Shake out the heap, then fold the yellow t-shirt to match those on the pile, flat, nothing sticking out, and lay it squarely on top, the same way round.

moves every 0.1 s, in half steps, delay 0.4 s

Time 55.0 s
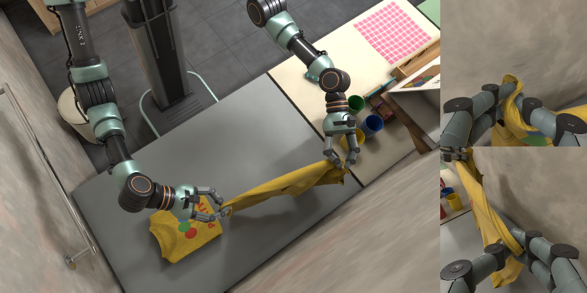C571 R506721283586550493492500400000t500494646i512503647m488506648e420700358 L590721313509534407400500490000t500505644i512495646m488492647e540701434

R482554548500496507500 L485552548507508500500
R482556553500494507500 L483556551507508500500
R482554553499494504500 L482554553508508498500
R481556554499496504500 L480556556510508499500
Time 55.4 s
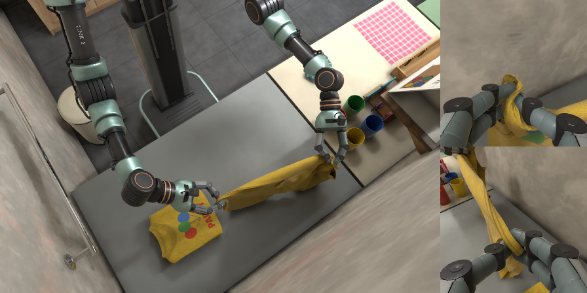C571 R503733290584554497496500400000t500494646i512503647m488506648e417704363 L588733320505539408400501495000t500505644i512495646m488492647e539705439

R479558558500496507500 L479554558509508501500
R479556561500494507500 L479556561507508500500
R479552561500494507500 L482554560507506500500
R479552561501496506500 L479552561507508500500
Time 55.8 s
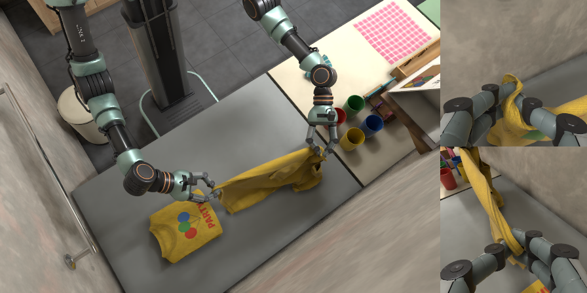C571 R500745301582557499499500400000t500494646i512503647m488506648e414709370 L584745330500544410400501501000t500505644i512495646m488492647e538709446

R477552559501496506500 L477552559507508500500
R479550558498496506500 L480550559508508498500
R479548558498496506500 L480548559508508498500
R480546559500496507500 L480546559507508500500
